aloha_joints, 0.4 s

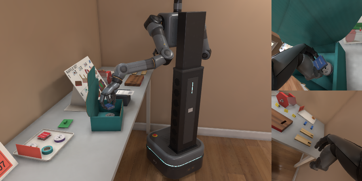R joints -10 25 -34 139 14 -78 4, 390 -78 152, 0 1 -100, 76 64 0, 50, tips 17 14 124, 27 80 125, 6 80 124, -13 40 67. L joints -49 6 70 91 27 -52 23, -229 702 82, -12 -1 -99, 20 -98 -2, 43, tips 17 -18 123, 26 -78 124, 6 -77 124, -13 -42 57. Torso joints 728. Base. Camera -1315 1121 622, 82 -45 -36, -49 -87 -2
[-0.852, 0.103, 1.221, 1.588, 0.473, -0.901, 0.394, 0.45, 0.017, -0.018, 0.123, 0.026, -0.078, 0.124, 0.006, -0.077, 0.124, -0.013, -0.042, 0.057, -0.169, 0.434, -0.601, 2.425, 0.252, -1.368, 0.062, 0.52, 0.017, 0.014, 0.124, 0.027, 0.080, 0.125, 0.006, 0.080, 0.124, -0.013, 0.040, 0.067, 0.728, 0.000, 0.000, 0.000]

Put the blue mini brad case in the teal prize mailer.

[-0.803, 0.110, 1.199, 1.489, 0.431, -0.816, 0.391, 0.30, 0.017, -0.022, 0.123, 0.026, -0.075, 0.124, 0.006, -0.075, 0.123, -0.013, -0.043, 0.056, -0.168, 0.434, -0.602, 2.424, 0.251, -1.369, 0.062, 0.53, 0.017, 0.013, 0.124, 0.027, 0.080, 0.125, 0.006, 0.081, 0.124, -0.013, 0.040, 0.067, 0.728, 0.000, 0.000, 0.000]
